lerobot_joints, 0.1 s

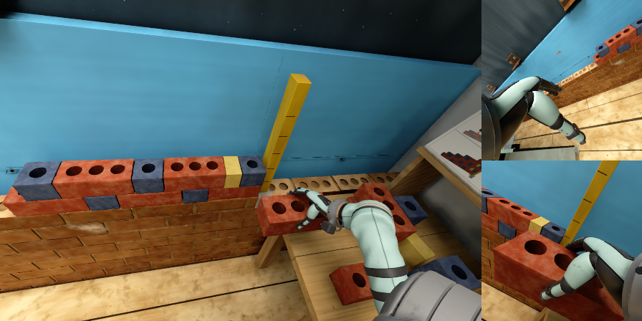R joints -15 15 44 133 75 -81 34, 338 -446 745, 30 28 -91, 88 -46 14, 81, tips 11 -5 104, 17 91 102, 3 88 106. L joints -66 81 119 115 145 -104 47, 319 455 1120, 0 1 -100, -100 0 0, 81, tips 13 10 103, 18 -89 104, 3 -90 105. Torso joints 137. Base. Head -37 32. Camera 206 -56 1247, 51 -51 -70, -58 -80 16
{"right_j1.pos": -14.5, "right_j2.pos": 15.4, "right_j3.pos": 44.3, "right_j4.pos": 132.9, "right_j5.pos": 75.3, "right_j6.pos": -81.0, "right_j7.pos": 34.1, "right_grip.pos": 100, "right_thumb_x.pos": 11.2, "right_thumb_y.pos": -5.4, "right_thumb_z.pos": 103.9, "right_index_x.pos": 16.8, "right_index_y.pos": 91.1, "right_index_z.pos": 102.1, "right_middle_x.pos": 2.6, "right_middle_y.pos": 88.5, "right_middle_z.pos": 105.6, "left_j1.pos": -66.2, "left_j2.pos": 80.9, "left_j3.pos": 119.2, "left_j4.pos": 114.7, "left_j5.pos": 145.0, "left_j6.pos": -103.7, "left_j7.pos": 46.8, "left_grip.pos": 100, "left_thumb_x.pos": 12.7, "left_thumb_y.pos": 10.3, "left_thumb_z.pos": 103.3, "left_index_x.pos": 17.8, "left_index_y.pos": -89.0, "left_index_z.pos": 104.3, "left_middle_x.pos": 3.5, "left_middle_y.pos": -89.5, "left_middle_z.pos": 105.2, "t1.pos": 137.2, "forward.pos": 0.0, "left.pos": 0.0, "turn_left.pos": 0.0, "pan.pos": -37.1, "tilt.pos": 32.1}

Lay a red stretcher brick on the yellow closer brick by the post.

{"right_j1.pos": -7.7, "right_j2.pos": 18.5, "right_j3.pos": 38.8, "right_j4.pos": 135.3, "right_j5.pos": 68.8, "right_j6.pos": -86.1, "right_j7.pos": 45.0, "right_grip.pos": 84, "right_thumb_x.pos": 13.8, "right_thumb_y.pos": 26.7, "right_thumb_z.pos": 103.9, "right_index_x.pos": 16.8, "right_index_y.pos": 67.3, "right_index_z.pos": 106.4, "right_middle_x.pos": 3.6, "right_middle_y.pos": 74.1, "right_middle_z.pos": 106.4, "left_j1.pos": -66.1, "left_j2.pos": 80.6, "left_j3.pos": 119.1, "left_j4.pos": 114.7, "left_j5.pos": 145.2, "left_j6.pos": -103.7, "left_j7.pos": 46.5, "left_grip.pos": 100, "left_thumb_x.pos": 12.7, "left_thumb_y.pos": 10.3, "left_thumb_z.pos": 103.3, "left_index_x.pos": 17.8, "left_index_y.pos": -89.0, "left_index_z.pos": 104.3, "left_middle_x.pos": 3.5, "left_middle_y.pos": -89.5, "left_middle_z.pos": 105.3, "t1.pos": 137.0, "forward.pos": -0.1, "left.pos": -0.1, "turn_left.pos": 0.0, "pan.pos": -37.2, "tilt.pos": 32.1}
